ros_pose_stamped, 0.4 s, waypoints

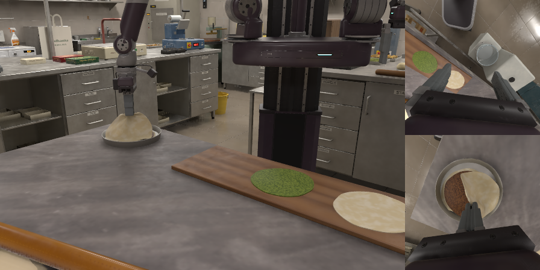R 196 -560 97, 4 1 -100, 97 25 5, 3. L 341 233 302, 0 0 -100, 0 100 0, 94. Base. Camera 1292 -108 408, -93 -17 -32, -18 98 -1
right_pose: {position: {x: 0.1958, y: -0.5596, z: 0.0972}, orientation: {x: 0.612, y: 0.790, z: 0.018, w: 0.014}}
right_gripper: {position: 0.0028}
left_pose: {position: {x: 0.3407, y: 0.2333, z: 0.3019}, orientation: {x: 0.000, y: -1.000, z: 0.000, w: 0.001}}
left_gripper: {position: 0.0940}
base: {forward: 0.0000, left: 0.0000, turn_left: 0.000}

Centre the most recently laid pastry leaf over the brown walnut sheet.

right_pose: {position: {x: 0.1473, y: -0.5726, z: 0.0520}, orientation: {x: 0.613, y: 0.790, z: 0.014, w: 0.014}}
right_gripper: {position: 0.0000}
left_pose: {position: {x: 0.3409, y: 0.2333, z: 0.3018}, orientation: {x: 0.000, y: -1.000, z: 0.000, w: 0.001}}
base: {forward: 0.0000, left: 0.0001, turn_left: 0.000}
